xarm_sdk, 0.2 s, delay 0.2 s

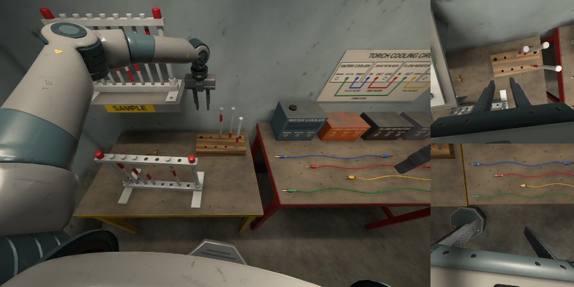R 411 -538 481, 0 0 -100, 0 -100 0, 128. L 734 166 385, 10 1 -100, 12 -99 0, 42. Base. Camera 132 9 826, 64 10 -76, 15 -99 0
right.set_servo_cartesian([411.0, -537.8, 480.6, -180.0, 0.1, 0.0])
right.set_gripper_position(850)
left.set_servo_cartesian([734.4, 165.7, 385.1, -179.8, -5.7, 6.6])
left.set_gripper_position(282)
base.move(0.0, 0.0, 0.0)

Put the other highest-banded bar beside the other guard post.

right.set_servo_cartesian([411.0, -537.6, 480.7, -180.0, 0.1, 0.0])
left.set_servo_cartesian([825.3, 90.8, 368.7, -179.9, -13.0, 5.6])
base.move(-0.1, 0.2, 0.0)
